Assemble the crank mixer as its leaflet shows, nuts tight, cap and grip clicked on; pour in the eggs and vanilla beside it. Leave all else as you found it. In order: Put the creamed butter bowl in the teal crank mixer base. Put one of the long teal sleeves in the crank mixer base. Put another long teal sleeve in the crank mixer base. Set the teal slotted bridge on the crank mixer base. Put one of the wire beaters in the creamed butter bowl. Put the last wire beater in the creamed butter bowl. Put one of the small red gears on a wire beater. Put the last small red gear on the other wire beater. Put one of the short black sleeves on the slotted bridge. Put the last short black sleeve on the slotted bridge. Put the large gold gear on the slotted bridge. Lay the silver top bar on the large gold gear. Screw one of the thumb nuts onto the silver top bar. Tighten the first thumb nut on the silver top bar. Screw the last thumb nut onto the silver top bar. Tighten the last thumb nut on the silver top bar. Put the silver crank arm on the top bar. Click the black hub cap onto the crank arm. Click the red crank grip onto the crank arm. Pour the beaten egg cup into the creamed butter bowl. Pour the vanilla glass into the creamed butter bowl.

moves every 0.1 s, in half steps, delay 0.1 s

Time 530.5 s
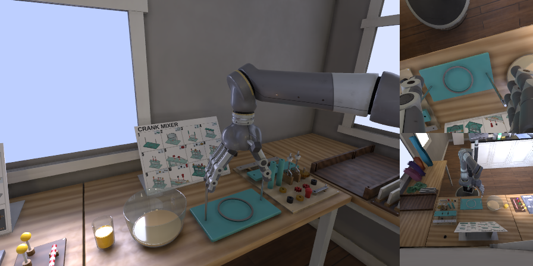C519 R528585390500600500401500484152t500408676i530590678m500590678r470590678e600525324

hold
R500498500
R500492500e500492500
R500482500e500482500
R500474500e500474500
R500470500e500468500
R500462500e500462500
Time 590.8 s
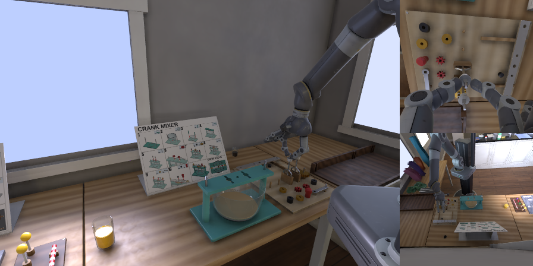C519 R599597464496600508454491589013t500481676i530624657m500517678r470622660e616463385

Rt500504500m500495500
Rt500505500m500495500
Rt500505500m500495500
Rt500508497i500498502m500487494r500500499
Rt500516492i500495505m500473486r500497503
Rt500523487i500493506m500463477r500493505
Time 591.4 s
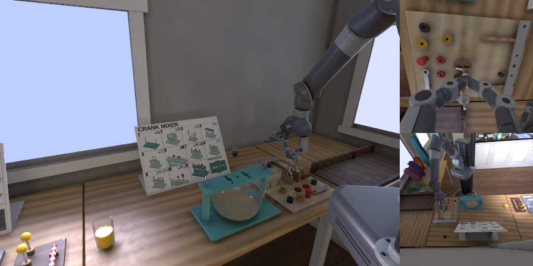C519 R599597464496600508454491589003t500486676i530624657m500512679r470622659e616463385

R500496500i500492506m500465478r500492506
R500478500t500523488i500492506m500463478r500492506
R500456500i500492506r500492505
R500428498i500492505r500492505
R498404496i500492505r500492505
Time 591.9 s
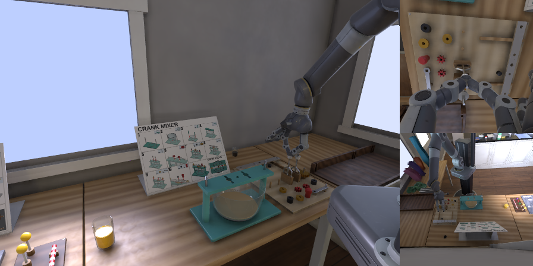C519 R599592464496600509454491588000t500487675i530613666m500511678r470611668e617461383

R485392489i500492505r500492505
R472390480i500492505
R455400468i500492504
R440410457
R427422448
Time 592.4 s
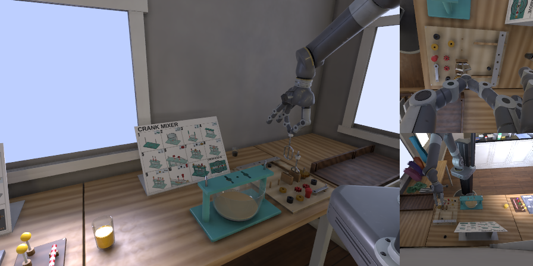C519 R593564459496599509455490588000t500487675i530600674m500511678r470600674e615453366

R419434443i500497501
R412448439
R410460435
R408470434
R406478432
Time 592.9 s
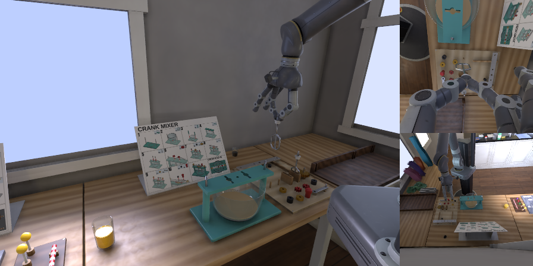C519 R568547441496600509455490589000t500487675i530595676m500511678r470600675e611448349

R404486432
R406494432
R406504432
R408516432
R414530437
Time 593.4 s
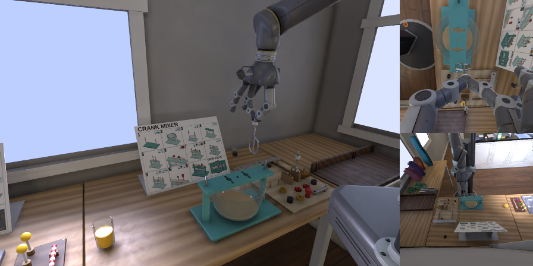C519 R541545422496600509455491589000t500487675i530595676m500511678r470600675e608448347

R425538446
R447542462500500502500
R470540477
R487528489
R496518496
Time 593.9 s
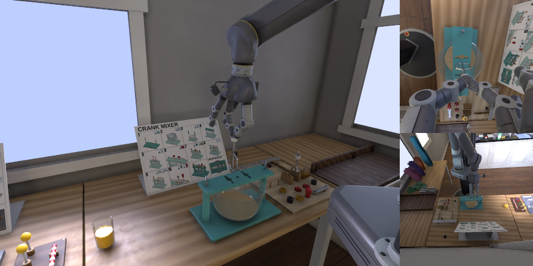C519 R526555411496600509455491589000t500487675i530595676m500511678r470600675e603450351

R500510498
R500504500
hold
hold
R500500500
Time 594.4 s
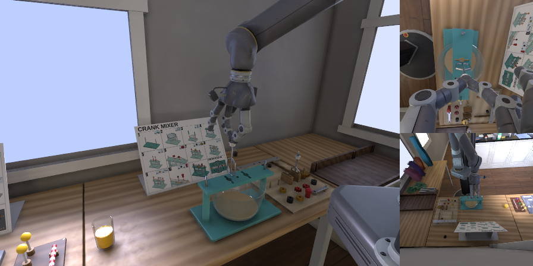C519 R525558411496600509455490589000t500487675i530595676m500511678r470600675e602450352

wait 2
R496506496502502500500
R491510493
R492510495
R496506498
R500508498
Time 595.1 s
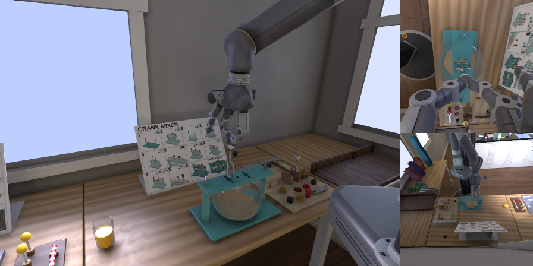C519 R524560410496599510455490589000t500487675i530595676m500511678r470600675e602450353

R502512498
R500514500
R500514500
R502508500
hold
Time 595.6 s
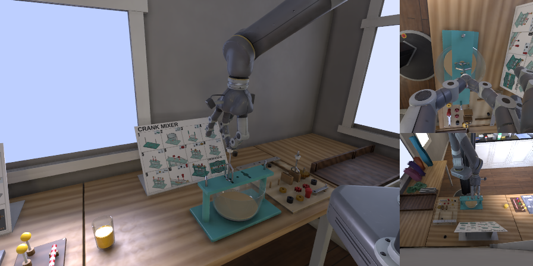C519 R524563410496599510455490589000t500487675i530595676m500511678r470600675e601451354

hold
R500500500
R500502500
R500518500
R500536500
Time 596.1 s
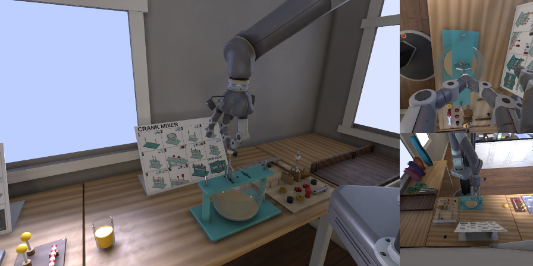C519 R524564410496599510455490589000t500487675i530595676m500511678r470600675e601451354

R500552500
R500562500
R500566500
R500566500
R502560498
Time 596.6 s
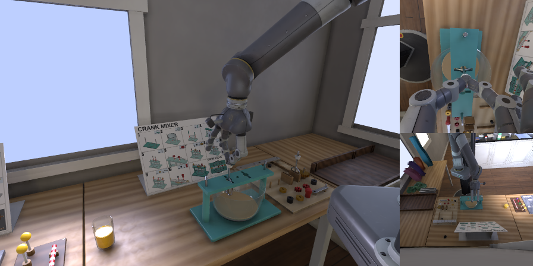C519 R524579410496599509455490589000t500487675i530595676m500511678r470600675e596454362

R502548498
R500532500
R500518500
R500510500
R500506500
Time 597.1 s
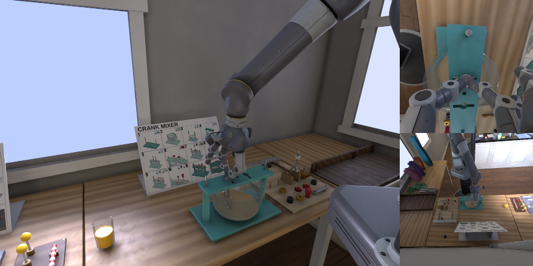C519 R524591410496599509455490589000t500487675i530595676m500511678r470600675e592457367

hold
hold
hold
Rt500512495m500480491
R500498500t500499500m500499500
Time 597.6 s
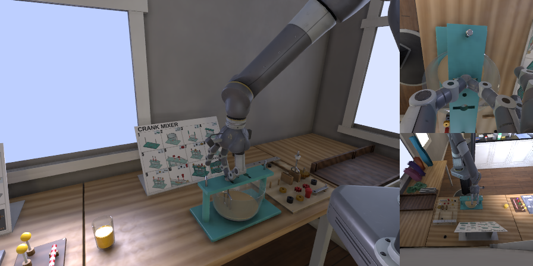C519 R524592410496599510455490589000t500487675i530595676m500511678r470600675e592457368

R502496500t500498500m500501500
R502492500t500498500m500502500
R500478500t500497499m500503499
R502462502t500493500i500508496m500508500r500507496
R517454511t500493500i500517491r500514491
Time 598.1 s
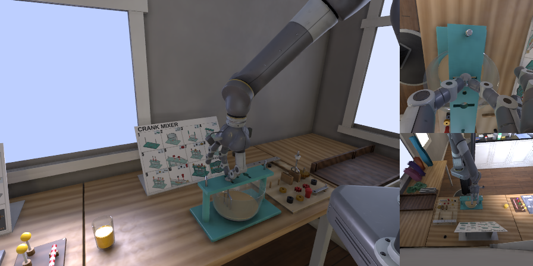C519 R524589410496599510455490589007t500484675i530595676m500514678r470600675e593456366

R536454525i500517490r500518488
R564466545i500516489m500502500r500516488
R588478561i500514490r500511491
R598486568
R600490568i500506495r500504497
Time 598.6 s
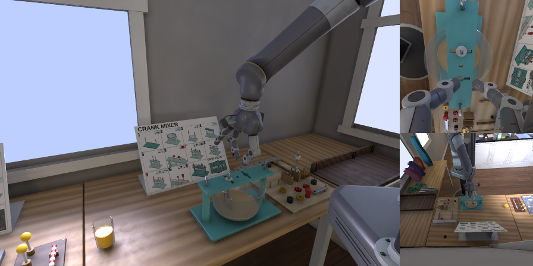C519 R537579419496599510455489589020t500477675i530618662m500521678r470620661e602452360

R600494568r500502498
R598496570i500502498
R598500570
R600502570i500504496
R600504570
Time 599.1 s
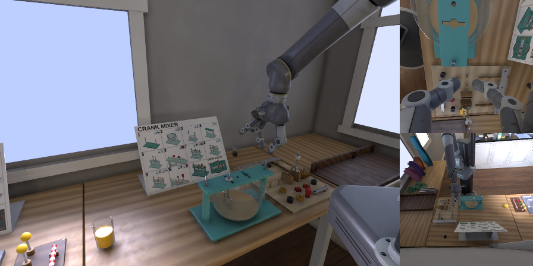C519 R565577438495599509455490589020t500477675i530622659m500521678r470624657e610452362

R598508570500500500500
R598510570e534516543
R598514568500500498500
R596518564
R587522559
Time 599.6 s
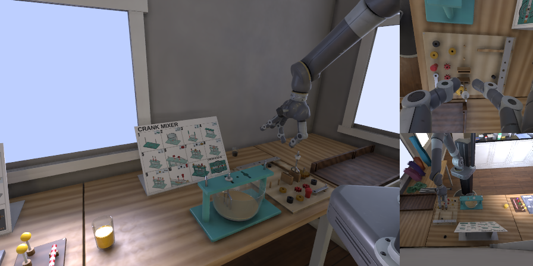C519 R593580458495600508455490589021t500477675i530622659m500521678r470624657e618456373

R566524546
R547524532
R526518518
R511512507
R502508502
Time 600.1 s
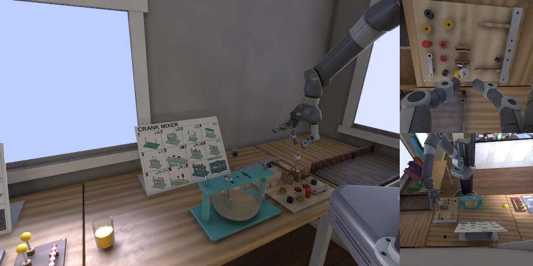C519 R610586469496600508455491589021t500477675i530622659m500521678r470624657e625461382

R500506500500500500500
R500504500
hold
hold
hold
R500516500
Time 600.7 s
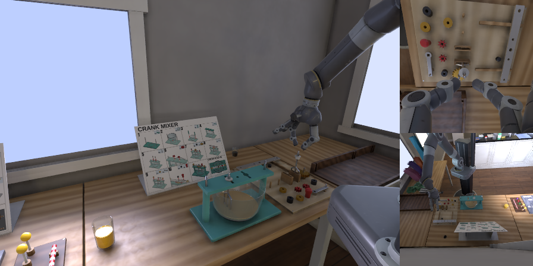C519 R610587469496600509455490589021t500477675i530622659m500521678r470624657e625462383

R500534500
R498538500
R500534500
R500522498
R500512500
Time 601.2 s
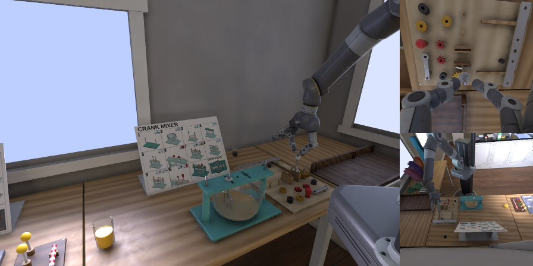C519 R610595469496600508455491589021t500477675i530622659m500521678r470624657e625464387

R500508500
R500506498
hold
hold
hold
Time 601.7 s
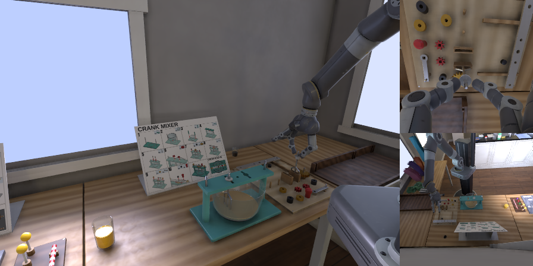C519 R610597469496600509455491589021t500477675i530622659m500521678r470624657e625465388

hold
Rt500504501i500503497m500495500
hold
Rt500504500m500494500
Rt500506500i500503497m500494500
Rt500506500m500494500
Rt500505500m500494500
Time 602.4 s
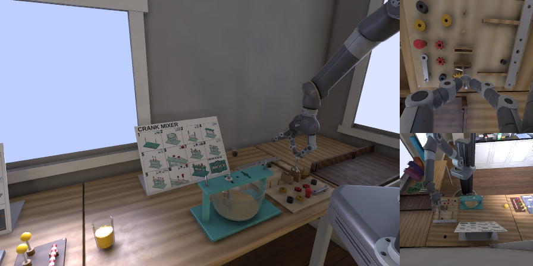C519 R610597469496600509455490589010t500481676i530621660m500514678r470624657e625465388

Rt500501500m500498500
Rt500509496i500502498m500486493r500497502
Rt500518491i500499501m500472484r500494505
Rt500525486i500495504m500463477r500492506
R500488500t500524487i500493505r500492506
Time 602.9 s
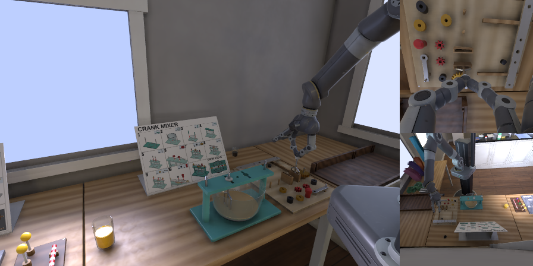C519 R610597469496600509455490589001t500485676i530619662m500510678r470621659e625465388

R500466500i500492506m500465479r500492506
R498444498i500492505r500492505
R496426496i500492505r500492505
R481420486i500494504r500492505
R455420468i500493504r500493504
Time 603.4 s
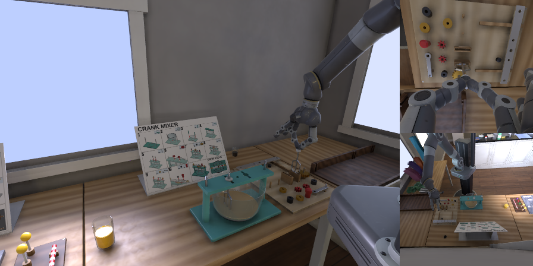C519 R610586469496600509455490589000t500486675i530607670m500510677r470609668e624461382

R434424452i500495503r500493504
R423428442r500493504
R418432439i500498501r500494503
R414436437r500494503
R412440437
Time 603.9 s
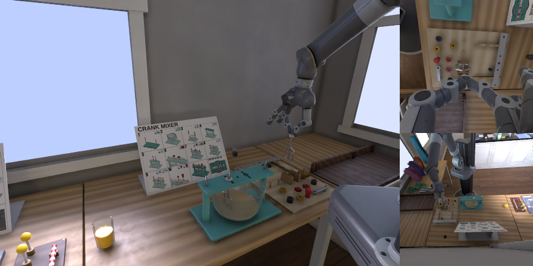C519 R592565456496599509455490589000t500486675i530601674m500510677r470598674e617452364

R412446435i500498500
R410450435
R408454434i500497501
R406462432i500496502
R404472430
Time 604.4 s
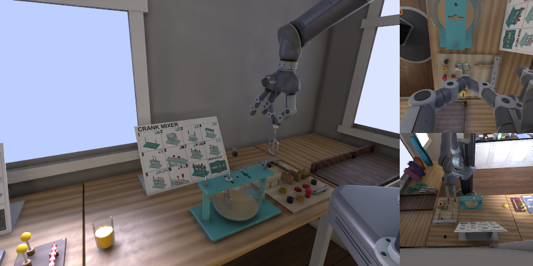C519 R567550438496599509455490589000t500486675i530598675m500510677r470595676e612448348

R408492432
R416518439
R438538453
R466546475
R485540489
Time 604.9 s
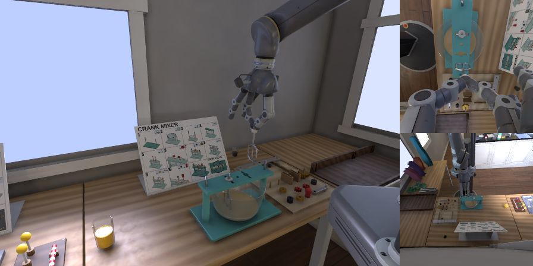C519 R543551421497600509455490589000t500486675i530594677m500510677r470595676e609448346

R496524496
R500512500
R502506500
R502504500
hold
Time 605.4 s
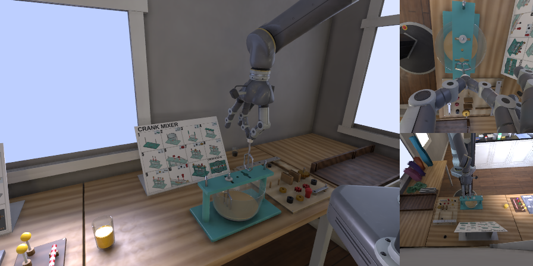C519 R541558419496600509455491589000t500486675i530594677m500510677r470595676e608449349

hold
hold
R494506497502500500500
R489510493
R491508493502500500500
R496506496
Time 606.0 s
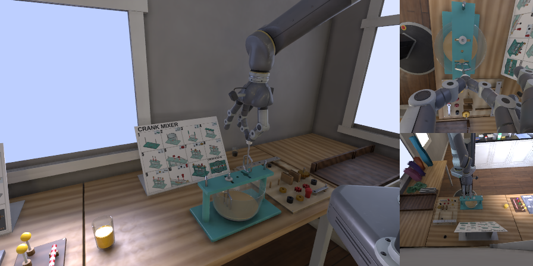C519 R540559418496599509455490589000t500486675i530594677m500510677r470595676e608449350

R498508498
R500514498
R500516500
R500512500
R500506500
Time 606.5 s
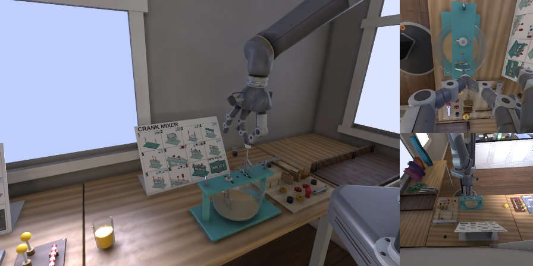C519 R540563418496599510455489589000t500486675i530594677m500510677r470595676e607449351

hold
hold
R502518500
R502538500
R500554500
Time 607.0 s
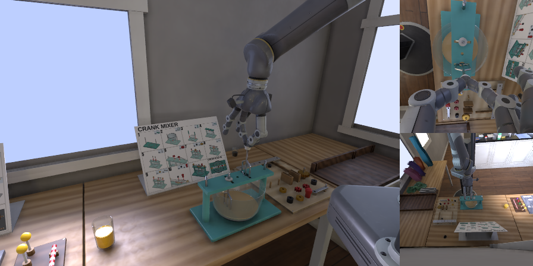C519 R540565418496599510455489589000t500486675i530594677m500510677r470595676e607449352

R500562500
R500566500
R500564500502500500500
R500558500
R502550498
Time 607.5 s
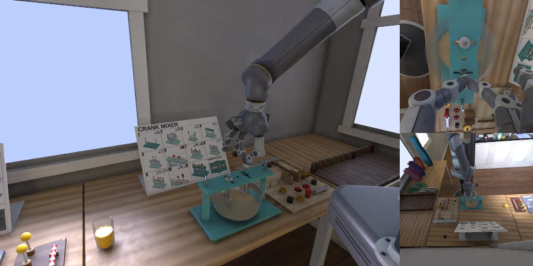C519 R540582418496599510455489589000t500486675i530594677m500510677r470595676e603453363

R502534498
R500518500
R500510500
hold
R500502500
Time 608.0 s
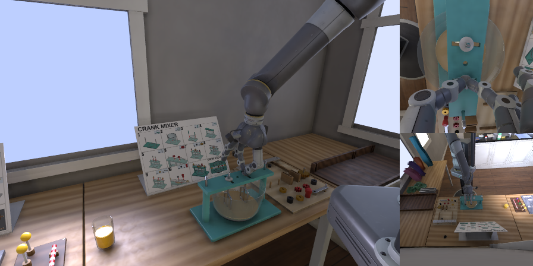C519 R540591418496599510455489589000t500486675i530594677m500510677r470595676e600455368

R500500500
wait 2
Rt500512495m500481491
R500498500t500499500m500499500
R500496500t500498500m500501500
R500492500t500498500m500502500
